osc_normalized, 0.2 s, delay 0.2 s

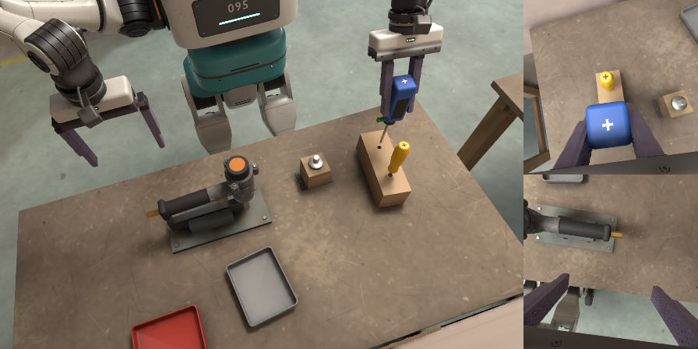R 398 -316 268, 0 0 -100, 0 -100 0, 128. L 465 263 237, 40 -6 -92, -15 -99 0, 42. Camera 884 -142 854, -50 10 -86, 30 95 -6

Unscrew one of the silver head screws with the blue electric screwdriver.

[0.000, 0.000, 0.000, 0.000, 0.000, 0.000, -1.00, 0.015, -0.275, 0.143, 0.003, -0.008, -0.137, 0.50]
